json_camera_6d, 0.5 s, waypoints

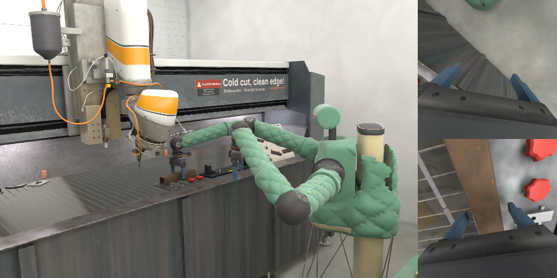R -195 236 2301, 3 99 15, 70 9 -71, 88. L 137 157 1685, -1 94 35, -30 33 -89, 110. Base. Camera 613, -3 -99 -15
{"right": {"position": [-0.195, 0.236, 2.301], "rotation": [0.711, -0.128, 0.692, 0.703, 0.090, -0.705], "gripper": 0.088}, "left": {"position": [0.137, 0.157, 1.685], "rotation": [0.952, 0.114, -0.283, -0.305, 0.328, -0.894], "gripper": 0.110}, "base": [0.000, 0.000, 0.000]}

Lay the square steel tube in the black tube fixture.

{"right": {"position": [-0.195, 0.246, 2.303], "rotation": [0.711, -0.127, 0.692, 0.703, 0.091, -0.705], "gripper": 0.048}, "left": {"position": [0.137, 0.158, 1.685], "rotation": [0.952, 0.114, -0.283, -0.305, 0.328, -0.894], "gripper": 0.110}, "base": [0.000, 0.000, 0.001]}
